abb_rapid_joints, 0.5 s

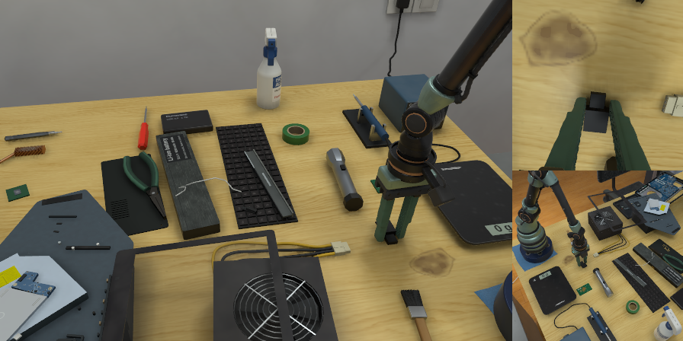R joints 6 21 141 18 37, 271 -31 15, 0 0 -100, 69 73 0, 27. Camera 157 569 582, 44 -66 -61, -83 -56 2
MoveAbsJ [6.5,20.9,140.8,18.1,36.9], vmax, fine, tool0;
g_MoveTo 27.2;

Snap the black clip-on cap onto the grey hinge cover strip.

MoveAbsJ [6.3,12.2,134.5,33.0,46.1], vmax, fine, tool0;
g_MoveTo 0.0;
